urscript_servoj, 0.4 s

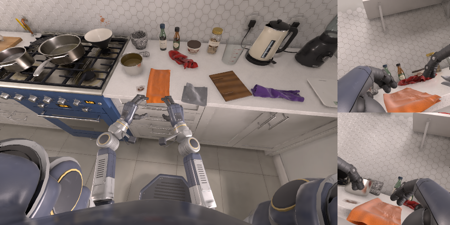R joints 47 -25 -61 96 99 -14 -103, 469 65 472, 64 52 -56, 64 3 77, 70, tips 15 4 125, 23 90 126, 6 89 125, -10 40 66, -21 39 60. L joints 9 -19 7 104 100 -38 -80, 465 162 472, 68 -48 -56, -64 -2 -76, 70, tips 15 -4 125, 24 -89 126, 7 -89 125, -10 -40 66, -22 -39 60. Torso joints 635. Base. Head 6 57. Camera 102 6 1006, 54 5 -84, 10 -100 0
servoj([0.8142, -0.4333, -1.0591, 1.6778, 1.7320, -0.2394, -1.7933]) # right
rq_move(70) # right
set_thumb([0.015, 0.004, 0.125]) # right
set_index([0.023, 0.090, 0.126]) # right
set_middle([0.006, 0.089, 0.125]) # right
set_ring([-0.010, 0.040, 0.066]) # right
set_little([-0.021, 0.039, 0.060]) # right
servoj([0.1513, -0.3297, 0.1308, 1.8184, 1.7395, -0.6621, -1.3926]) # left
rq_move(70) # left
set_thumb([0.015, -0.004, 0.125]) # left
set_index([0.024, -0.089, 0.126]) # left
set_middle([0.007, -0.089, 0.125]) # left
set_ring([-0.010, -0.040, 0.066]) # left
set_little([-0.022, -0.039, 0.060]) # left
set_torso([0.635])
set_base([0.000, 0.000, 0.0000])
set_head([0.0981, 0.9994])

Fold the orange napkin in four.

servoj([0.7559, -0.3955, -1.0567, 1.7104, 1.6620, -0.1796, -1.6818]) # right
rq_move(69) # right
servoj([0.1360, -0.3300, 0.1434, 1.8512, 1.7006, -0.6538, -1.3388]) # left
rq_move(68) # left
set_ring([-0.010, -0.040, 0.065]) # left
set_little([-0.021, -0.039, 0.059]) # left
set_torso([0.598])
set_base([0.000, 0.000, -0.0002])
